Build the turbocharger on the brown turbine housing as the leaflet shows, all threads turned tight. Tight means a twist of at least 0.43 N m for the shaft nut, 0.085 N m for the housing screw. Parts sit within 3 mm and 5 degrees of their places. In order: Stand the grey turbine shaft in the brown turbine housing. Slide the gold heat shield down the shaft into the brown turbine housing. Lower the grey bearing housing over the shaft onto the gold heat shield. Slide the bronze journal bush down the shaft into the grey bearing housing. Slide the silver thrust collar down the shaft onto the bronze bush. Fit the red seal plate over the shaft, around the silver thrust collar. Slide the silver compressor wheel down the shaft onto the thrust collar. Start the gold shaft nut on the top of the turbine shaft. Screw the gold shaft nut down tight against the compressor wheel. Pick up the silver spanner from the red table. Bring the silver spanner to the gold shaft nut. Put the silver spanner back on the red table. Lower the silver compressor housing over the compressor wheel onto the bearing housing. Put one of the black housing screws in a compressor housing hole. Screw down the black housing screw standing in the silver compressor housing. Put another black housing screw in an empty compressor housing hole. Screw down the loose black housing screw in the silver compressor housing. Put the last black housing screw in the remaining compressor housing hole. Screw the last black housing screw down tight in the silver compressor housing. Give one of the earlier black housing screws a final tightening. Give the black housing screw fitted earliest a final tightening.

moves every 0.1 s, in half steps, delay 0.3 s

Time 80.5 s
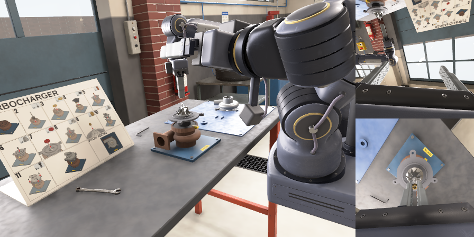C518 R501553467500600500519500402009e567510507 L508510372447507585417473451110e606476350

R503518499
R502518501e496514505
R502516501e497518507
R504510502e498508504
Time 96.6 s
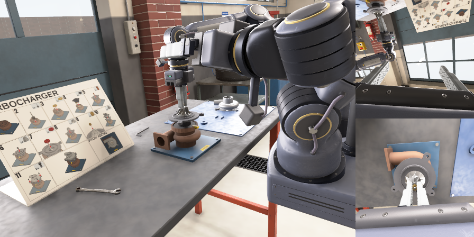C518 R501560467500600500574500567009e573493497 L508510372447507585417473451110e606476350

R504498502501622498500
R504496502501626498500
R504496500501616498510
R504496500500574500508
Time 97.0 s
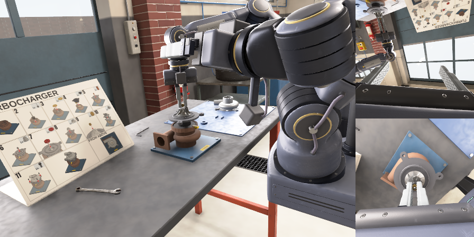C518 R501560467500600500599500486009e574489493 L508510372447507585417473451110e606476350

R504496502500530500500
hold
hold
R503500499
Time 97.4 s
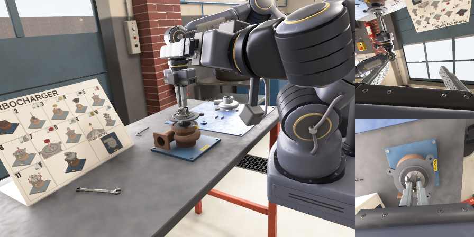C518 R501560467500600500570500428009e575487490 L508510372447507585417473451110e606476350

R503500499500500500500
hold
hold
R502498501500452500500
R502498501500402500500
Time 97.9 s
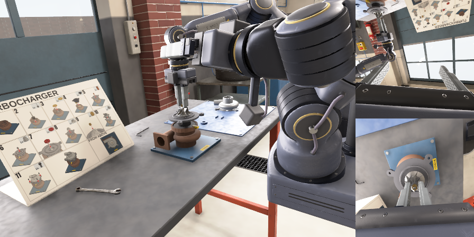C518 R501560467500600500569500428017e575487490 L508510372447507585417473451110e606476350

R502500501500378500500
R504500502500376500500
R502498501499376502500
R502498501499378502500
